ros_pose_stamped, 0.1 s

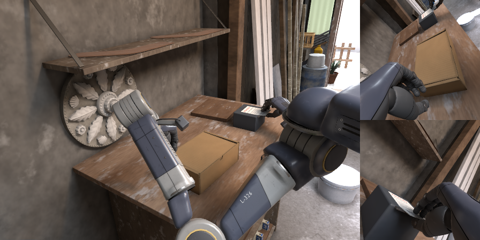R 594 -115 80, 78 6 -62, 62 5 78, 6, tips 15 37 125, 21 57 126, 4 58 125, -12 60 121, -28 59 109. L 366 425 151, 6 -6 -100, -71 69 -9, 14, tips 15 -33 124, 21 -61 125, 4 -61 125, -13 -62 122, -27 -64 109. Base. Camera -239 627 559, 84 -33 -42, -39 -92 -6
right_pose: {position: {x: 0.5942, y: -0.1149, z: 0.0799}, orientation: {x: 0.611, y: 0.661, z: 0.320, w: 0.296}}
right_gripper: {position: 0.0059}
right_thumb: {thumb_x: 0.0149, thumb_y: 0.0368, thumb_z: 0.1247}
right_index: {index_x: 0.0210, index_y: 0.0572, index_z: 0.1256}
right_middle: {middle_x: 0.0041, middle_y: 0.0582, middle_z: 0.1253}
right_ring: {ring_x: -0.0123, ring_y: 0.0599, ring_z: 0.1213}
right_little: {little_x: -0.0280, little_y: 0.0590, little_z: 0.1089}
left_pose: {position: {x: 0.3665, y: 0.4255, z: 0.1505}, orientation: {x: -0.389, y: 0.920, z: -0.040, w: 0.018}}
left_gripper: {position: 0.0136}
left_thumb: {thumb_x: 0.0150, thumb_y: -0.0325, thumb_z: 0.1242}
left_index: {index_x: 0.0209, index_y: -0.0609, index_z: 0.1255}
left_middle: {middle_x: 0.0038, middle_y: -0.0613, middle_z: 0.1253}
left_ring: {ring_x: -0.0128, ring_y: -0.0618, ring_z: 0.1219}
left_little: {little_x: -0.0274, little_y: -0.0639, little_z: 0.1092}
base: {forward: 0.0000, left: 0.0000, turn_left: 0.000}

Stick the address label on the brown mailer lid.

right_pose: {position: {x: 0.5942, y: -0.1149, z: 0.0798}, orientation: {x: 0.611, y: 0.661, z: 0.320, w: 0.296}}
right_gripper: {position: 0.0000}
right_thumb: {thumb_x: 0.0149, thumb_y: 0.0422, thumb_z: 0.1248}
right_index: {index_x: 0.0210, index_y: 0.0547, index_z: 0.1251}
right_middle: {middle_x: 0.0041, middle_y: 0.0559, middle_z: 0.1248}
right_ring: {ring_x: -0.0123, ring_y: 0.0559, ring_z: 0.1213}
right_little: {little_x: -0.0275, little_y: 0.0540, little_z: 0.1089}
left_pose: {position: {x: 0.3664, y: 0.4255, z: 0.1506}, orientation: {x: -0.389, y: 0.920, z: -0.040, w: 0.018}}
left_gripper: {position: 0.0135}
left_thumb: {thumb_x: 0.0150, thumb_y: -0.0325, thumb_z: 0.1249}
left_index: {index_x: 0.0208, index_y: -0.0608, index_z: 0.1258}
left_middle: {middle_x: 0.0038, middle_y: -0.0614, middle_z: 0.1253}
left_little: {little_x: -0.0273, little_y: -0.0638, little_z: 0.1092}
